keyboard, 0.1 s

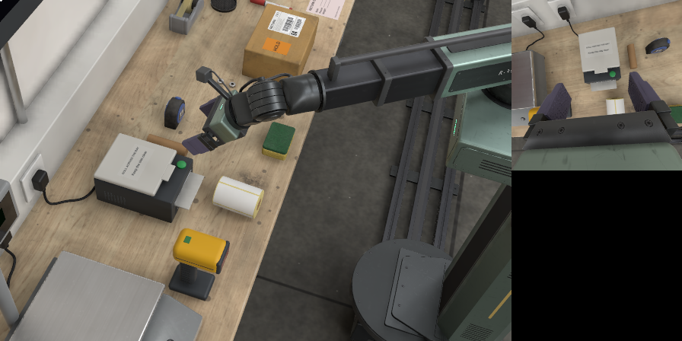R -15 1032 921, -67 72 20, 29 0 96, 94. Camera 2213, 7 78 62, 100 -10 0

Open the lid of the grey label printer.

> f10
